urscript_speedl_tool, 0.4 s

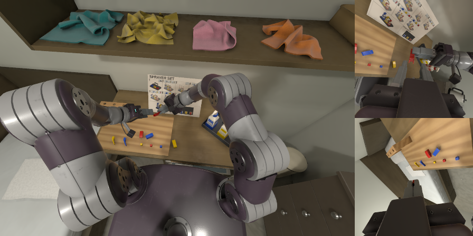R -91 601 444, -76 65 5, 57 71 -41, 5. L -146 545 385, 57 64 51, 76 -64 -5, 36. Base. Camera 916, 0 84 55, 100 0 0

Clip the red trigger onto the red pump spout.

speedl(in_tool([0.001, 0.001, -0.002, 0.00, 0.00, 0.00]), a=5) # right
rq_move(255) # right
speedl(in_tool([0.001, 0.001, 0.002, 0.00, 0.00, 0.00]), a=5) # left
rq_move(158) # left
set_base([0.002, -0.317, -0.008])
